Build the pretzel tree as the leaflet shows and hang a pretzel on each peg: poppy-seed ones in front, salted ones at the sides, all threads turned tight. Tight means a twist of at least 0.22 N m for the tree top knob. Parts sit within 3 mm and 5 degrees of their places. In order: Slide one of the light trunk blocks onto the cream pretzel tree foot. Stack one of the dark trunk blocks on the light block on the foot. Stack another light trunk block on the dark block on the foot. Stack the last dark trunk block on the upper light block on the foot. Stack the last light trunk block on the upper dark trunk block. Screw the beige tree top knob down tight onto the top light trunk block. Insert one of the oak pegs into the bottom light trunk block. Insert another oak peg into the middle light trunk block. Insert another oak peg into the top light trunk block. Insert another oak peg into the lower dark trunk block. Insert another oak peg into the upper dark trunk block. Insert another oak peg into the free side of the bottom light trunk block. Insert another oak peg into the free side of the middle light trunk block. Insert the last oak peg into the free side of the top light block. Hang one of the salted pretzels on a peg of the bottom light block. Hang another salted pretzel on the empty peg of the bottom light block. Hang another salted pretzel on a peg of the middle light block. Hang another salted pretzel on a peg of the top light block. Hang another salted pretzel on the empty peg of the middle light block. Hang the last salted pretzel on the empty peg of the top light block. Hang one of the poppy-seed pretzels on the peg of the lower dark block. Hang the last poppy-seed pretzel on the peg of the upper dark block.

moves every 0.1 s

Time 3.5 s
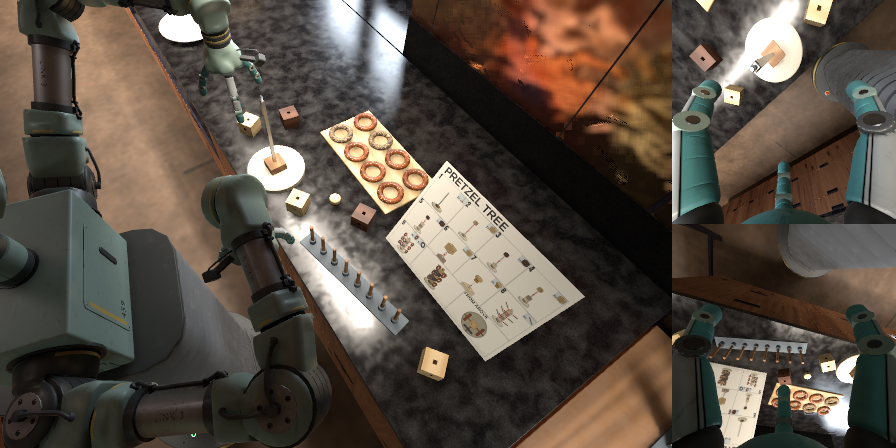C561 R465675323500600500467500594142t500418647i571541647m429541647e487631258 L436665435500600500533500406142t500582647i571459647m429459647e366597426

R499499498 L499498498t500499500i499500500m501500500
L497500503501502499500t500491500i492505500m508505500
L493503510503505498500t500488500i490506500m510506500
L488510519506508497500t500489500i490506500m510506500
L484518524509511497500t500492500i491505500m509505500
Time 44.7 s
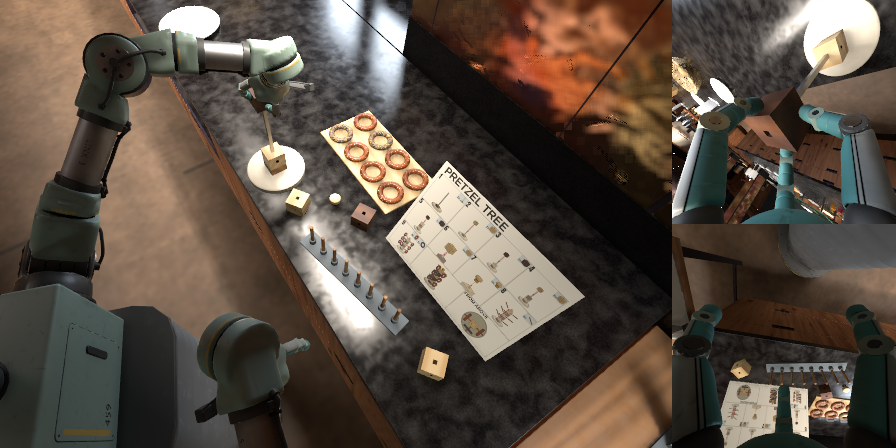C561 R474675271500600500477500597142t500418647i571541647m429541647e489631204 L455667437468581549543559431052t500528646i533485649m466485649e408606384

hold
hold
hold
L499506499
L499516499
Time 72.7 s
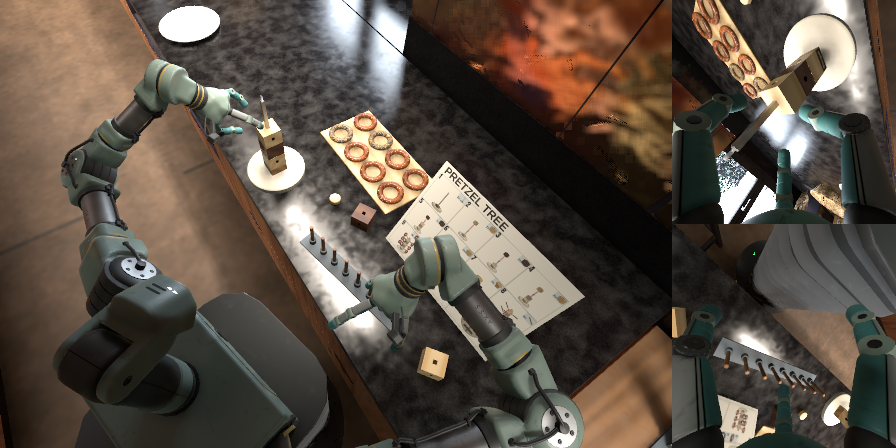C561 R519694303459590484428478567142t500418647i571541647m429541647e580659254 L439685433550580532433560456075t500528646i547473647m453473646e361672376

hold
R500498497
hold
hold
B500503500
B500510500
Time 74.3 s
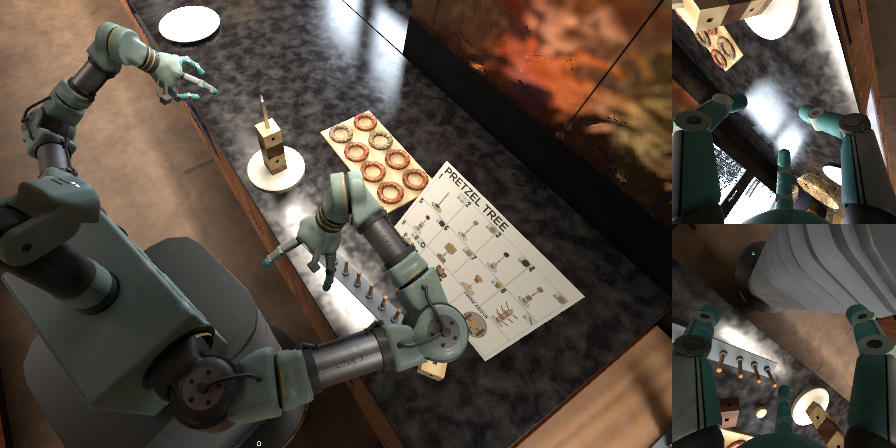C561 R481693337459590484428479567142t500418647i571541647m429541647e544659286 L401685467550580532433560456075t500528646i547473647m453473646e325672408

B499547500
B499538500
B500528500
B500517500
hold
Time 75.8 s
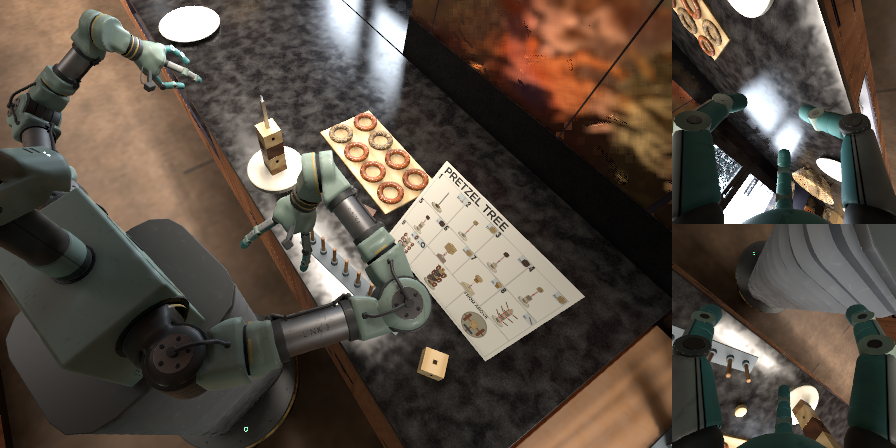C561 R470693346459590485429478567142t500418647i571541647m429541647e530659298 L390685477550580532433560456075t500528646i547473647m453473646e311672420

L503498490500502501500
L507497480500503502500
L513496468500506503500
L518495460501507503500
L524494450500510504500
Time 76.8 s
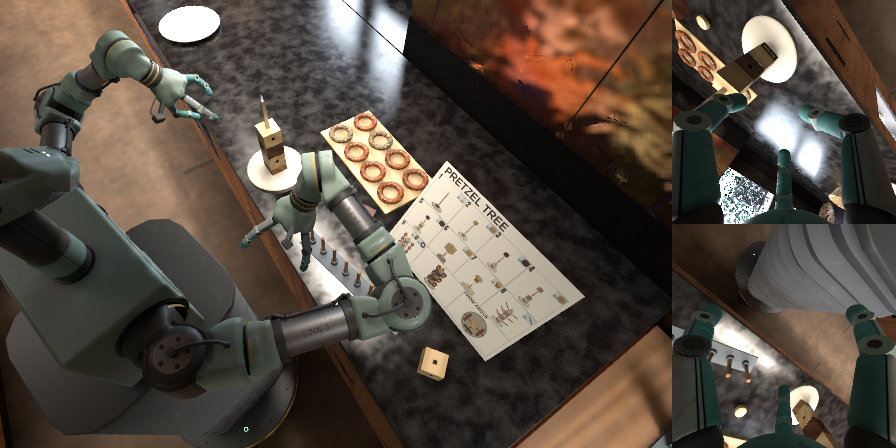C561 R470693347459590484428479567142t500418647i571541647m429541647e530659298 L412684440547586520417551477075t500528646i547473647m453473646e324672427

L552507456499513505500
L556510460499514504500
L559512462499514504500
L560513463500514504500
L560513463500513503500
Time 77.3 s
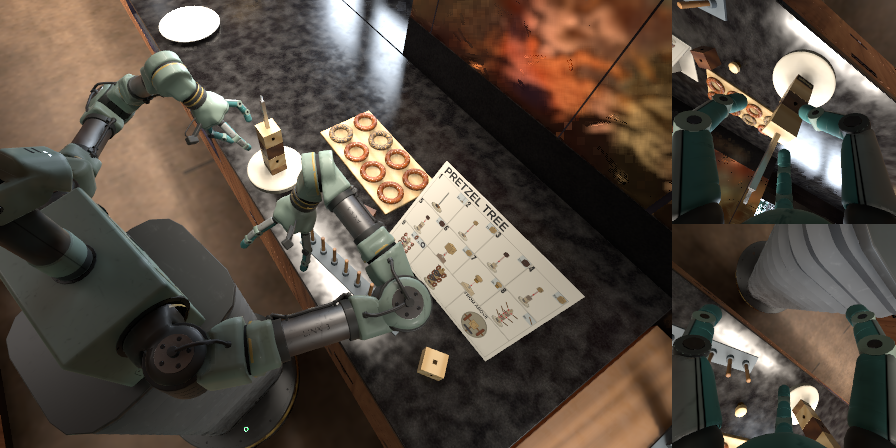C561 R470693347459590484428479567142t500418647i571541647m429541647e530659298 L438690423543590509410544496075t500528646i547473647m453473646e353675434

L559513464499513503500
L559513464499513503500
L559513465499514503500
L559514466499514502500
L558515469499514501500
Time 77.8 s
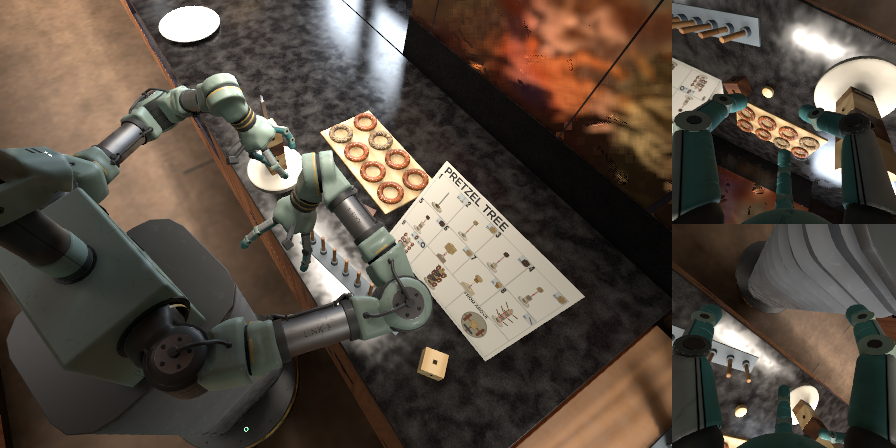C561 R470693346459590484428478567142t500418647i571541647m429541647e530659298 L466697407540592498409539514075t500528646i547473647m453473646e384677432

L557518473500513501500
L556522478499513501500
L556525484499513501500
L555527489499512501500
L553529492499512501500
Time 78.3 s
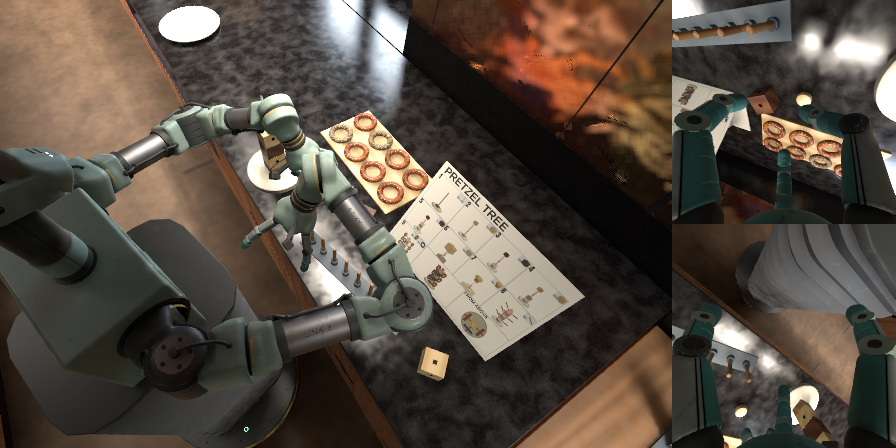C561 R470693346459590485429478567142t500418647i571541647m429541647e530659298 L493708399535593489413537532075t500528646i547473647m453473646e406680421

L550530495499512500500e538500474
L545527497499511500500
L538523499499509499500
L530517498499506499500
L522513499499505499500
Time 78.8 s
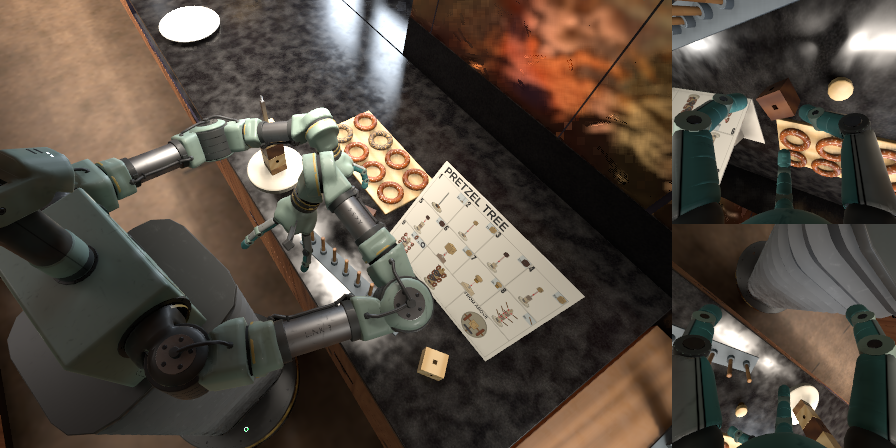C561 R470693346458590485429478566142t500418647i571541647m429541647e530659298 L512720397532593482418537544075t500528646i547473647m453473646e422679410

L512506499
hold
hold
hold
L498499500
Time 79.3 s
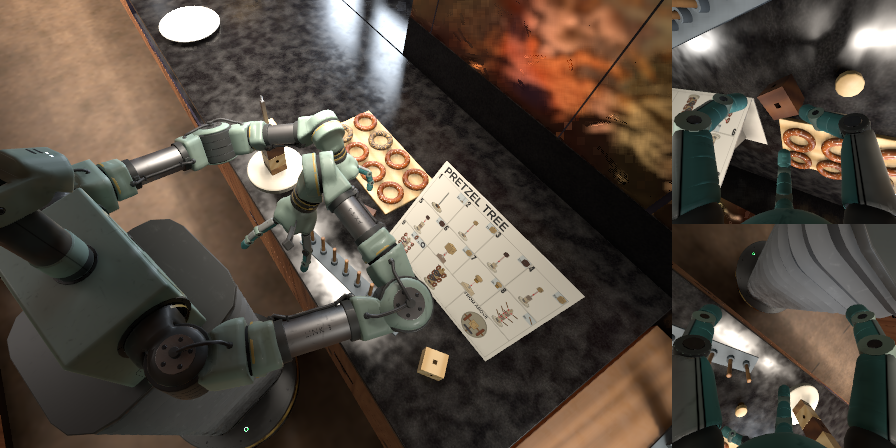C561 R470693346458590485429478566142t500418647i571541647m429541647e530659298 L514721397532593481419538546075t500528646i547473647m453473646e425679407

L498499500
hold
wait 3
L497498501
hold
L497498501
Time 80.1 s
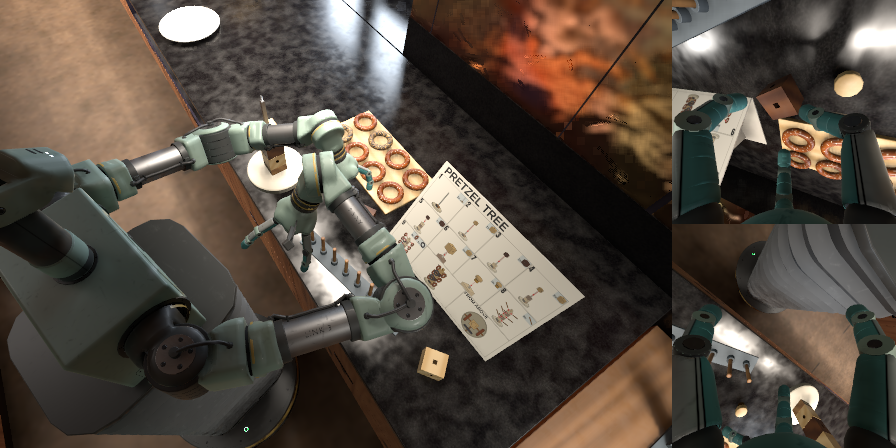C561 R470693346458590485429478567142t500418647i571541647m429541647e530659298 L514721397532593481419537546075t500528646i547473647m453473646e425679407

hold
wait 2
L499504499
L500510499
L502518498
L503521498
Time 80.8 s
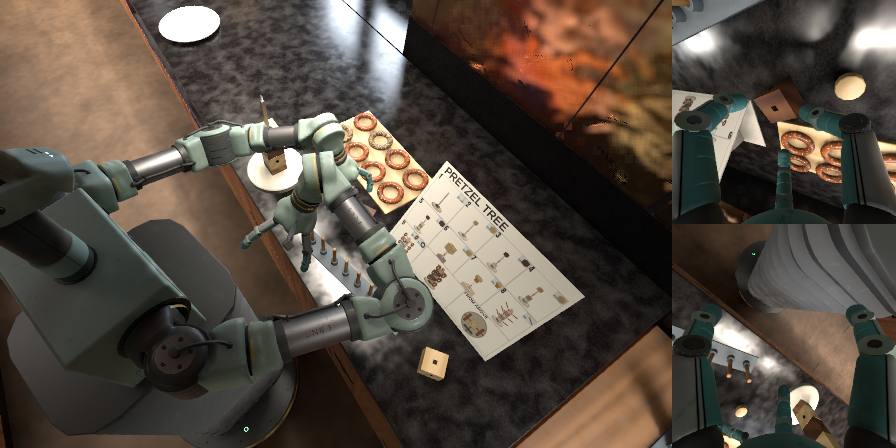C561 R470693346458590485429478567142t500418647i571541647m429541647e530659298 L514725397532593481419538546075t500528646i547473647m453473646e425681406

L503523497
L502521497501500499500
L502519497
L502516497
L502513497
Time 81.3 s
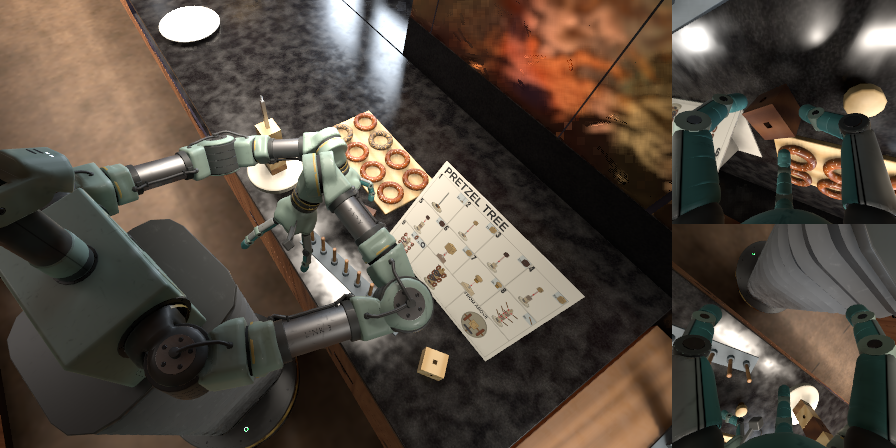C561 R470693346458590485429478567142t500418647i571541647m429541647e530659298 L517735396533593482420538546075t500528646i547473647m453473646e426686403

L502511497
L502509498
L501506498
L500503499
hold
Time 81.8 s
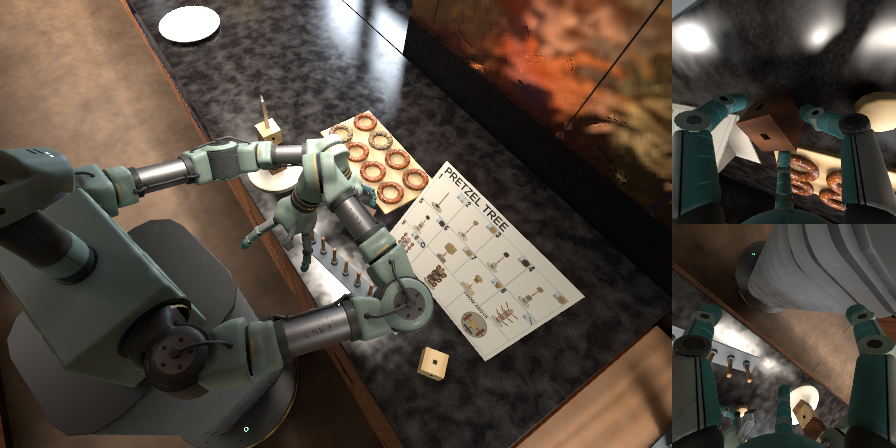C561 R470693346458590485429478567142t500418647i571541647m429541647e530659298 L518739395533593482420538546075t500528646i547473647m453473646e428687400

hold
hold
Li485509500m515508500
Li486508501m513507501
Li487507501m513507501
Li488507500m512507500
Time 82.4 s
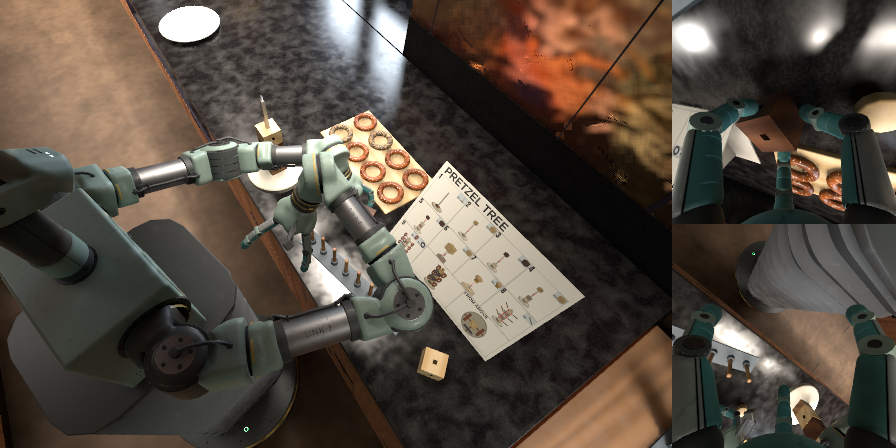C561 R470693346458590485429478566142t500418647i571541647m429541647e530659298 L518740395533593482420538546057t500528646i535480648m465480647e428687400

Li487507500m512507500
Li486507499m513507500
Lm515506498
Lm515504498
Li487504497
hold
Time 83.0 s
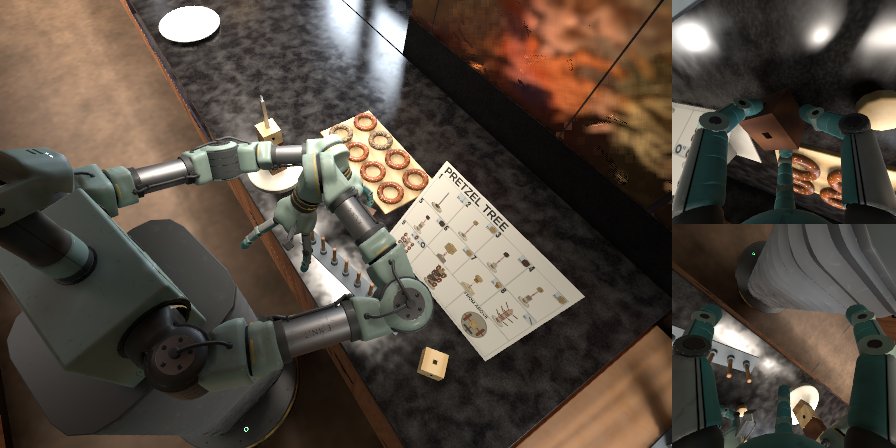C561 R470693346458590485429478567142t500418647i571541647m429541647e530659298 L518739395533592482420538546053t500528646i533484649m466483650e428687400

hold
L497496500
L497490500
L495482502
L493474504500501500500
L488466509500502500500
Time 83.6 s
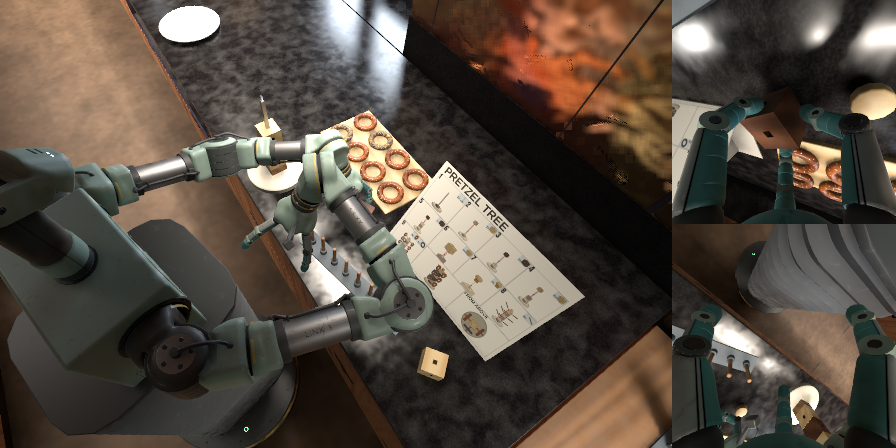C561 R470693346458590485429478567142t500418647i571541647m429541647e530659298 L517734396533593482420538546052t500528646i534485649m467484650e427685402

L482459514500504500500
L476452520500505500500
L470448526499506500500
L465445530499507500500
L461444532499508500500
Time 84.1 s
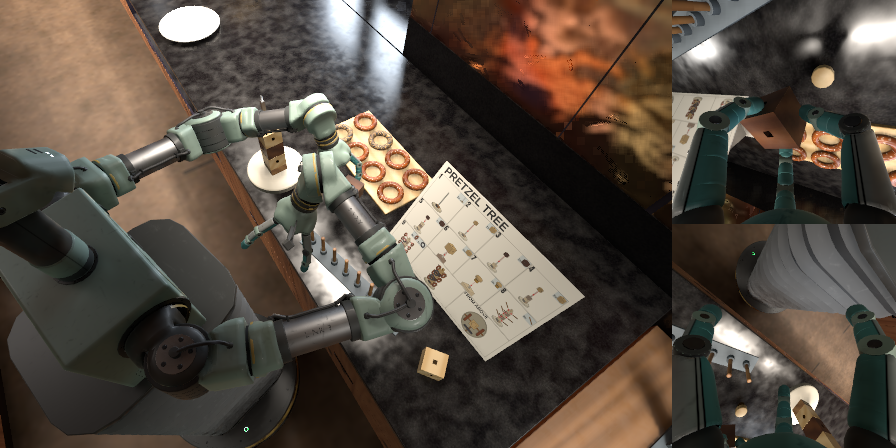C561 R470693346458590485429478567142t500418647i571541647m429541647e530659298 L507713406531593479424538552052t500528646i534485649m467484650e419674414

L458444532500509501500
L457444531500509501500
L456443529500509501500
L456443528500509500500e473464517
L455444528500509500500
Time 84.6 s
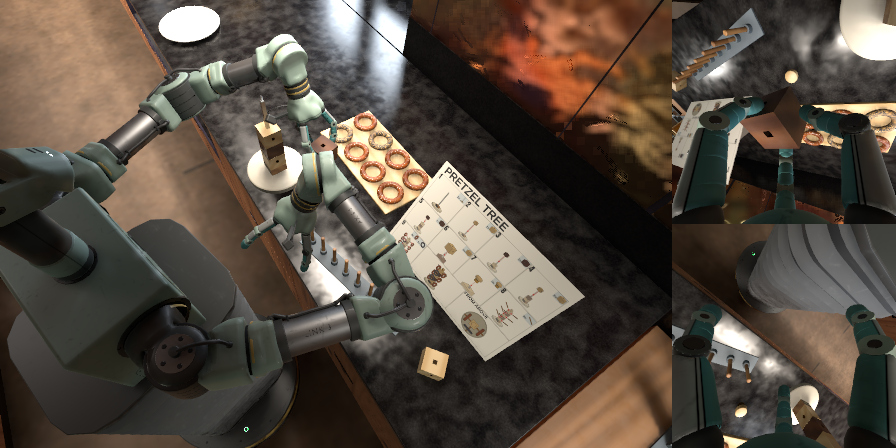C561 R470693346458590485429478567142t500418647i571541647m429541647e530659298 L488688420528593475431537563052t500528646i534485649m467484650e405657426

L455445528500509500500
L455446528499509501500
L455448528500509501500
L454454529500509501500
L454462529500509500500
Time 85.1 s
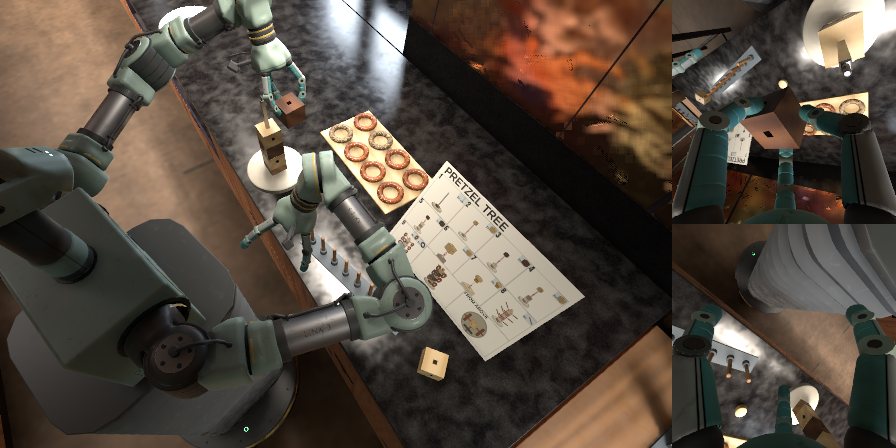C561 R470693346458590485429478567142t500418647i571541647m429541647e530659298 L467664433524593472441537572052t500528646i534485649m467484650e391638430

L457472527500508500500
L462480524500507500500
L469488519500506500500
L476493515500505500500
L485497508
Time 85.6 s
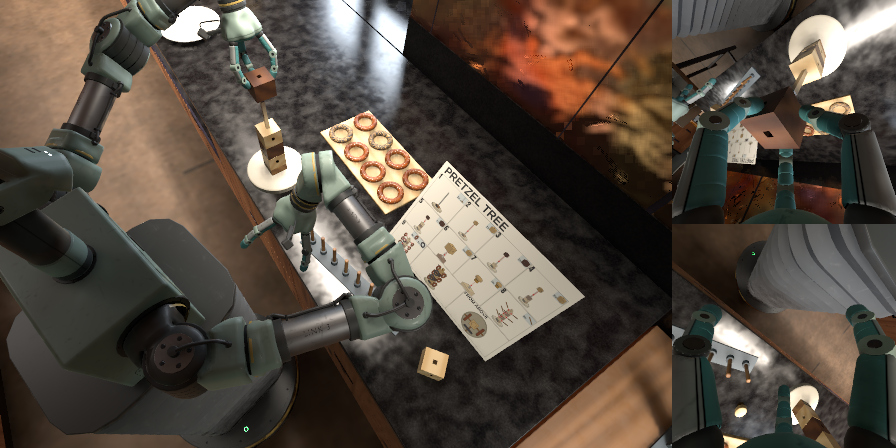C561 R470693346459590484429478567142t500418647i571541647m429541647e530659298 L451656444521593469449538578052t500528646i534485649m467484650e382629430

hold
L498499498500500501500
hold
hold
hold
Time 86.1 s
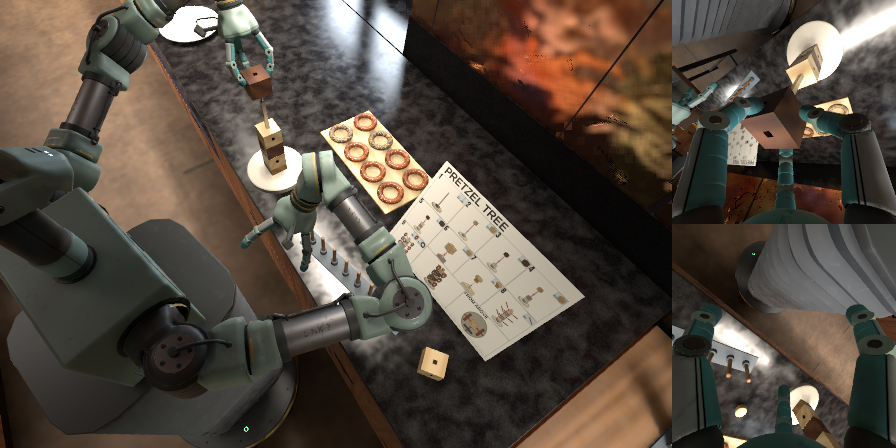C561 R470693346459590485429478567142t500418647i571541647m429541647e530659298 L449656445520593468450537578052t500528646i534485649m467484650e381629430

hold
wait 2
L500500497
L501500496
hold
hold
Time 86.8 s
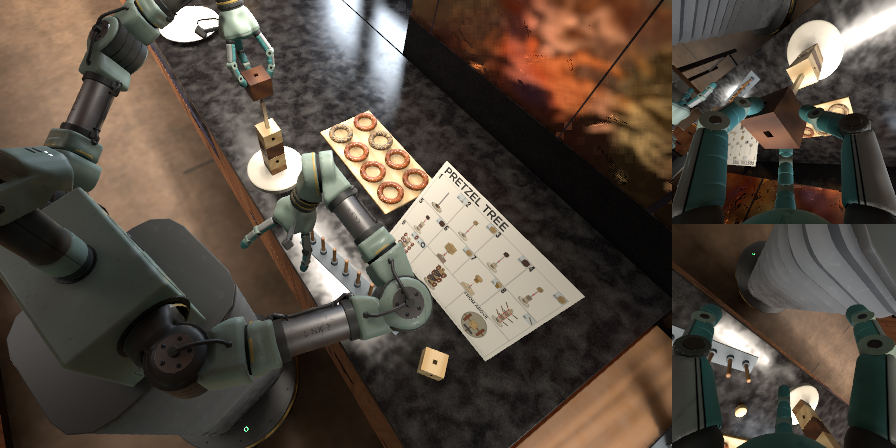C561 R470693346459590484429478567142t500418647i571541647m429541647e530659298 L449656444520593468450537578052t500528646i534485649m467484650e381629430

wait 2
L499500498
L499501498500500499500
L499503499500499498500
L499504499499499498500
L499504499
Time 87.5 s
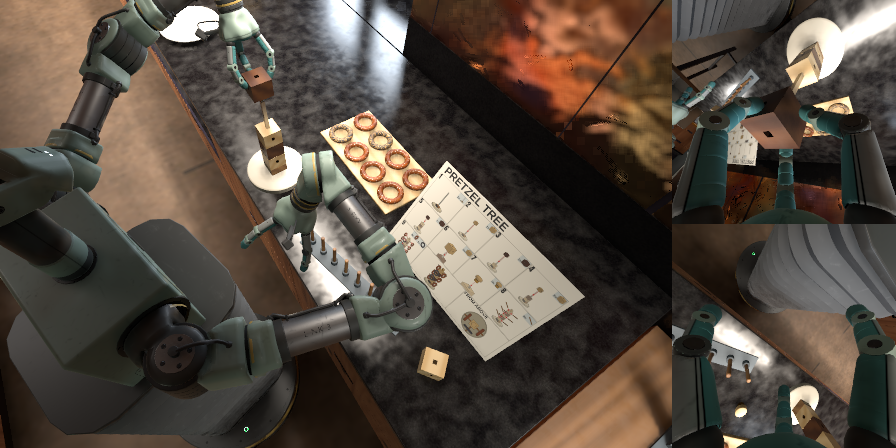C561 R470693346459590485429478567142t500418647i571541647m429541647e530659298 L450658445521592468450538578052t500528646i534485649m467484650e380631431

L499504498499499499500
L499505498
L499505498
L499505498
L500504498
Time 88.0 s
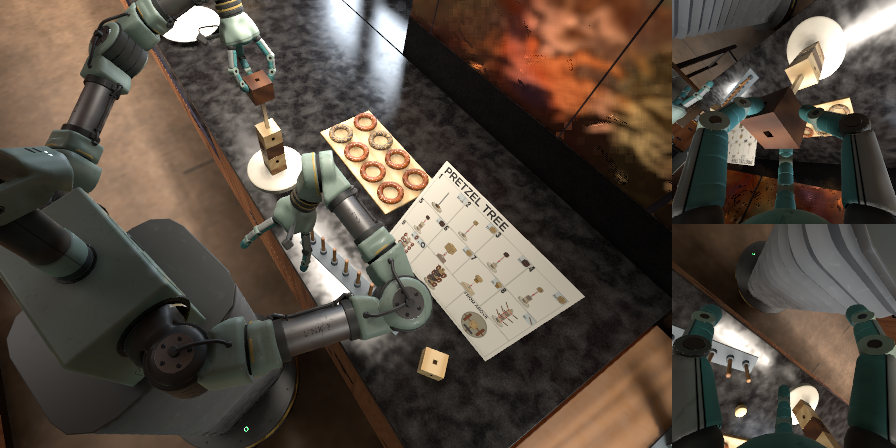C561 R470693346459590484429478567142t500418647i571541647m429541647e530659298 L449660445522592468449539577052t500528646i534485649m467484650e379633432

L500505498
L499505498
L499505498
L499504498
L499504498
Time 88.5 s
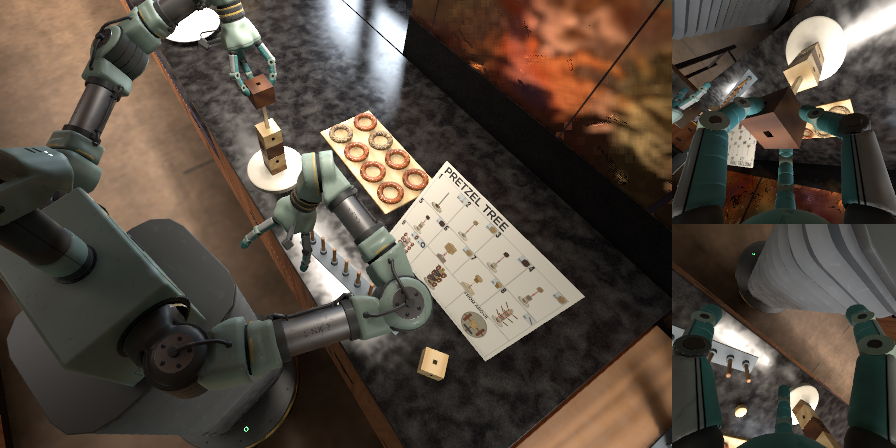C561 R470693346459590484429478567142t500418647i571541647m429541647e530659298 L450663445522592468449539577052t500528646i534485649m467484650e378635433

L499504498
L499504498
L499504498
L499503498
L499502498
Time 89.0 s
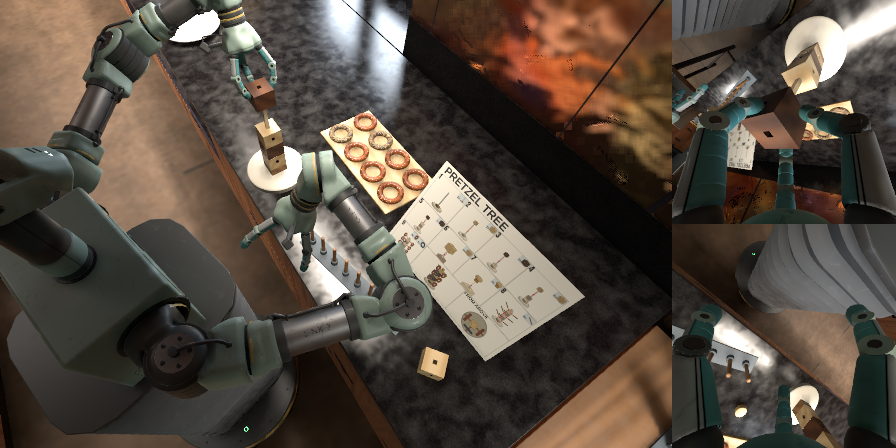C561 R470693346459590484429478567142t500418647i571541647m429541647e530659298 L450666445522592468449539577052t500528646i534485649m467484650e378637433

hold
hold
hold
L499507498
L499516498
L499528499
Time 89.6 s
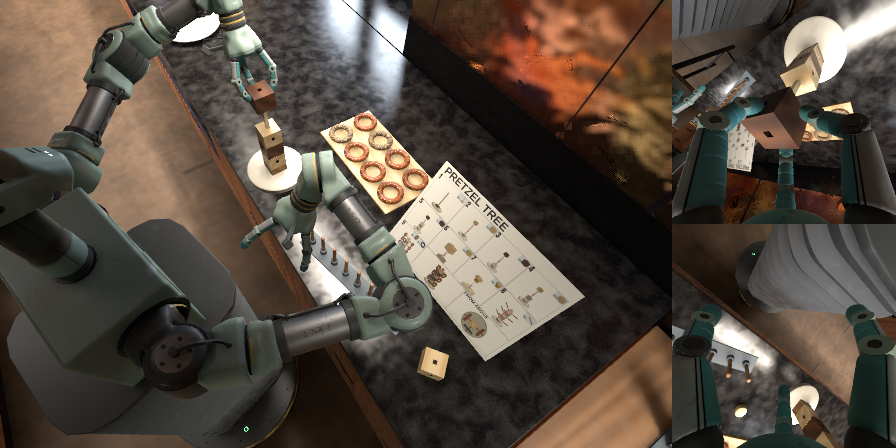C561 R470693346459590485429478567142t500418647i571541647m429541647e530659298 L450669444522592468449539577052t500528646i534485649m467485650e377640434

L499533499
L499536498e500529504
L499533498
L499528498
L499521498
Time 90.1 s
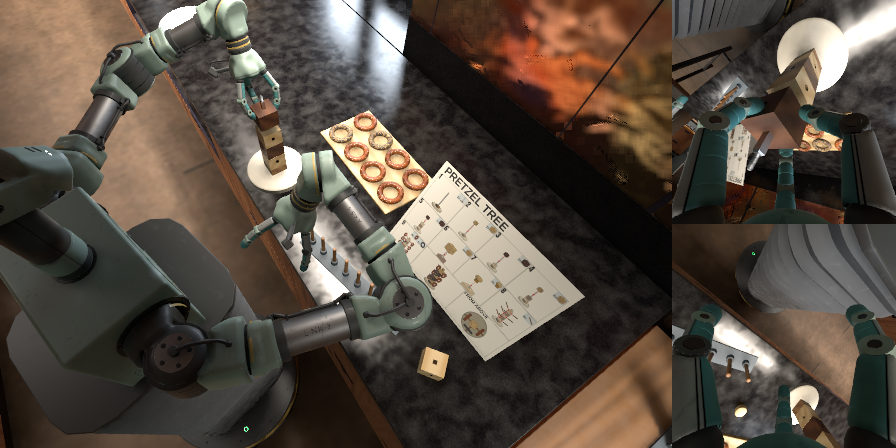C561 R470693347459590484429478567142t500418647i571541647m429541647e530659298 L450684445522592468449539577052t500528646i534485649m467485650e375651436

L499513498
L499507498
hold
L499500498
hold
hold
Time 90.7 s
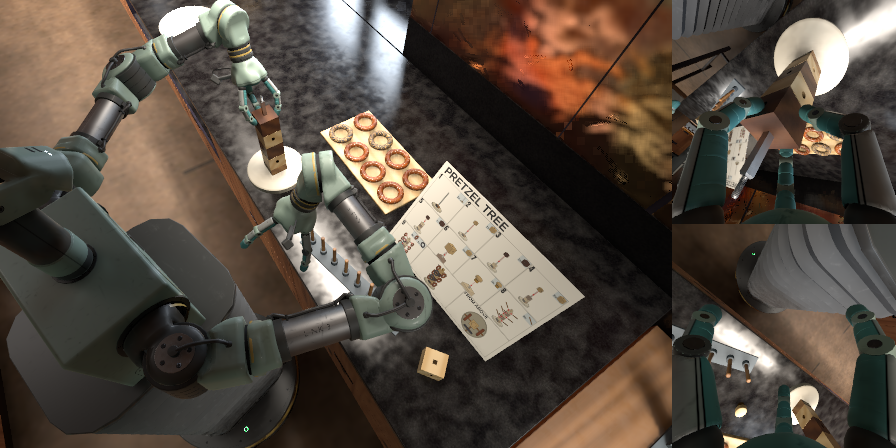C561 R470693346459590484429478567142t500418647i571541647m429541647e530659298 L450688445522592468449539577052t500528646i534485649m467485650e374654436

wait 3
Li517490500m483490500
Li519489500m481489500
Li520489500m480489500
Li509493498m491494498
Li499497497m501498497
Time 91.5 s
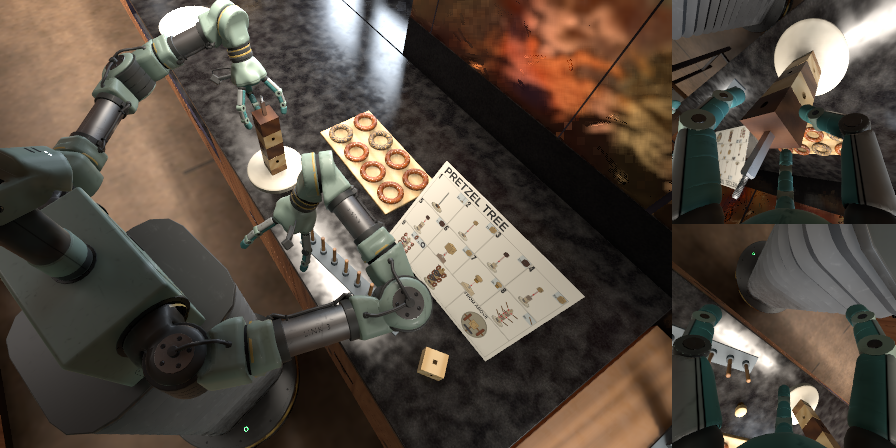C561 R470693346459590485429478567142t500418647i571541647m429541647e530659298 L449688444522592468449539577081t500528646i553473649m448473649e374654436

Li495499498m503499498
Lm504500498
Li498500499
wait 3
R507502494501496500500t500504500i497498500m503498500 L499495500
R516506490503492500500t500512500i490494500m510494500 L498490501
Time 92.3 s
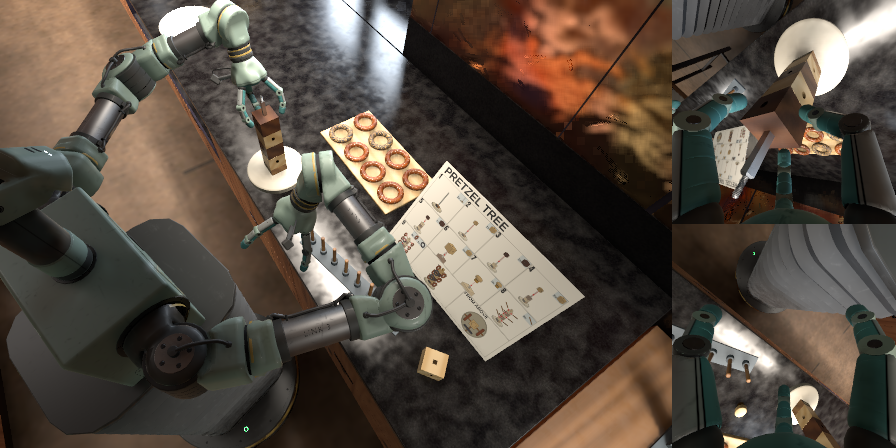C561 R470694346459590484428478566142t500419647i570540647m430540647e530659298 L449688445522592468449539577075t500528646i547473646m453473647e374654436

R527511484504488500500i490494500m510494500 L496484503
R535515480505485500500t500509499i491495499m509495499 L496480503
R543518474506480500500t500506500i491495500m509495500 L495475505
R549519471507476500500t500505500i490495500m510494500 L494472507501500499500
R552517468508473501500t500506500i490494500m510494500 L491472511503499497500
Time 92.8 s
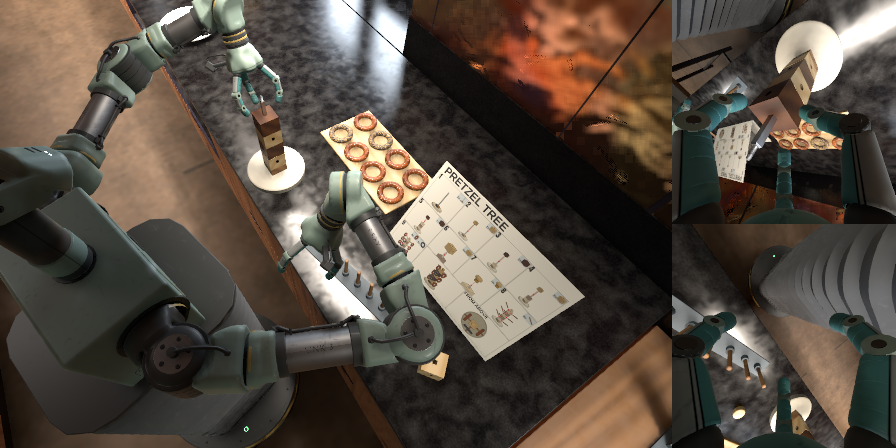C561 R487701337463591481413473542111t500434647i554531647m446531647e533657282 L448679447523592468449539577075t500528646i547473646m453473647e374647435

R552513467508472501500t500507500i496498500m504498500 L487475514504499495500
R549506466508471501500t500508500i496498500m504498500 L483481519507498492500
R546500467507470501500t500508500i497498500m503498500 L481486523510498490500
R543495467506469502500t500500501i494496500m506496500 L480493524512498488500
R541493467506469502500t500510500i480488497m520488497 L481497523512498487500
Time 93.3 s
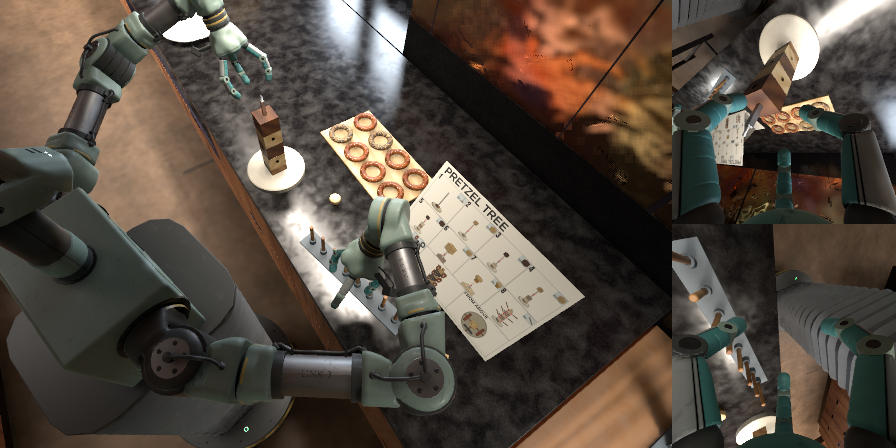C561 R511704322469592477405468496092t500444647i546527647m454526647e533651265 L441671457535592480452536580075t500528646i547473646m453473647e364645436

R542494468506469503500t500502500i500500499m500501500 L483500520511497488500
R544499470506469503500t500502499i501500500m499501500 L486500516509497491500
R547506473505469503500i510506501m490506501 L492500509506498495500
R550512475504470503500
R552518478503471503500
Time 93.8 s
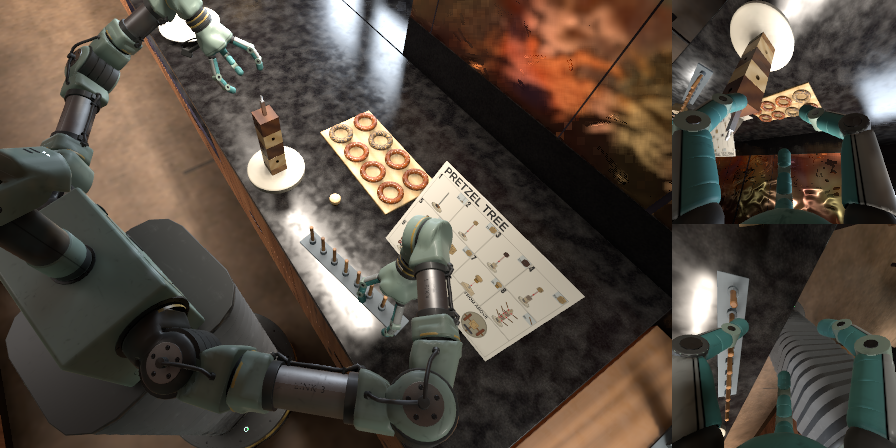C561 R532705309477593472420465451088t500447646i545526647m455526647e532645256 L436672464546588493454531583075t500528646i548473646m453473647e354650436

R553523480503471504500
R553525481503471504500 L499499499
R551525482502472504500
R545522484502475503500
R539518487502479503500
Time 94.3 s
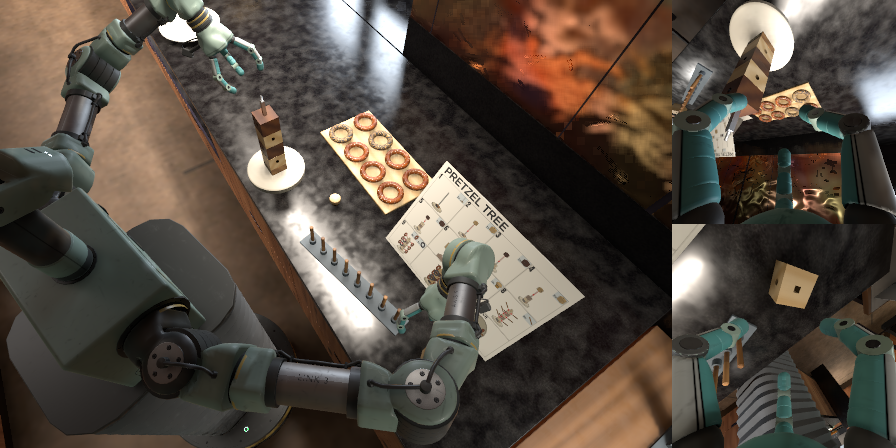C561 R556717301483593467451463421090t500447646i546527647m454527647e532646260 L437672464546588493454531583075t500528646i548473646m453473647e354650436

R531514489501483502500
R523511492501487502500
R512506495500492501500
R504502497
R500499499500499499500
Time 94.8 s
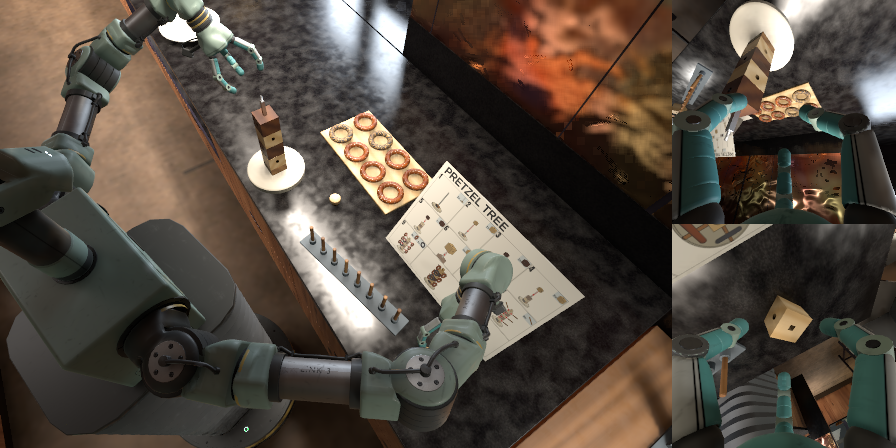C561 R567722297486592464468462413090t500447646i546527647m454527647e533648263 L437672464546588492454531583075t500528646i548473646m453473647e354650436

hold
hold
hold
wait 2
R498498500
R497498501 L499499500
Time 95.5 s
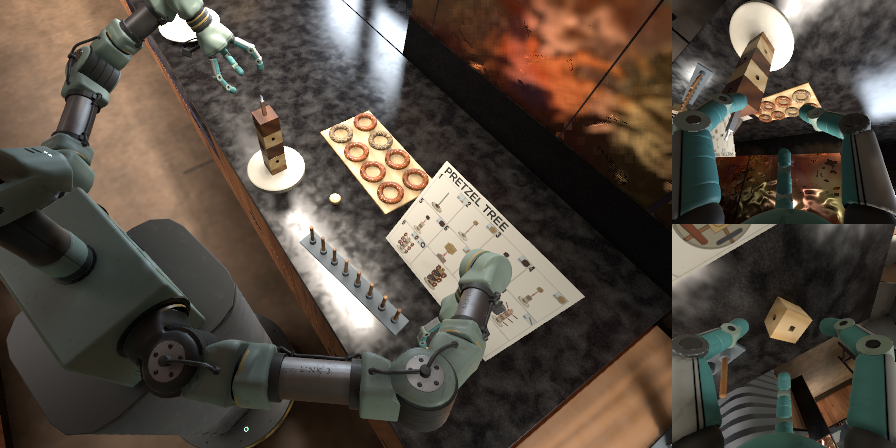C561 R566722297487593465468462413090t500447646i546527647m454527647e533648263 L437672464546588492454531583075t500528646i548473646m453473647e354650436

hold
hold
hold
Rt500511500i501500500m499500500
Rt500521501
Rt500521500
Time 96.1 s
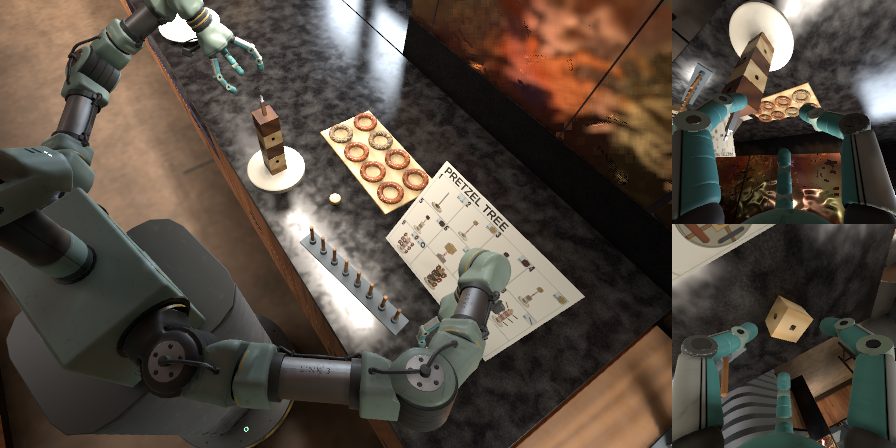C561 R566721298487593465468462413080t500462647i546527647m454527647e533648263 L437672464546588492454531583075t500528646i548473646m453473647e354650436

Rt500514500
hold
hold
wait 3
R499504498
R498510497
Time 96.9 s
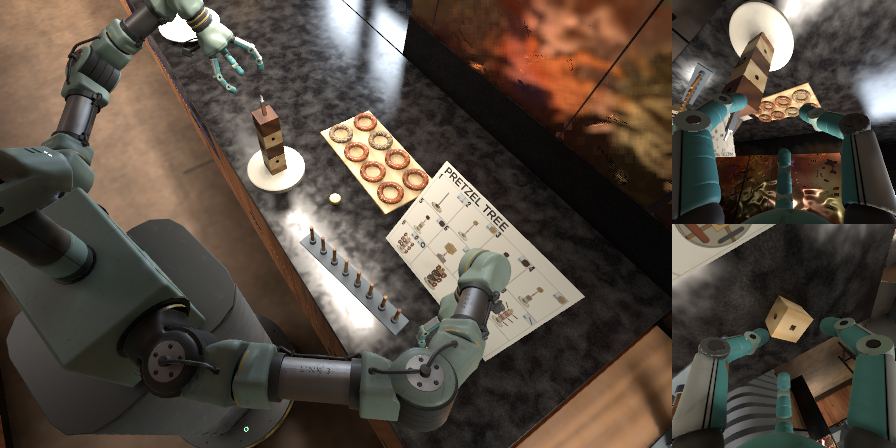C561 R566722298487593465468462413074t500472647i547527647m453527647e533648263 L437672464546588492454531583075t500528646i548473646m453473647e354650436

R498517495
R498520495
R498522494
R497522494
R497519494
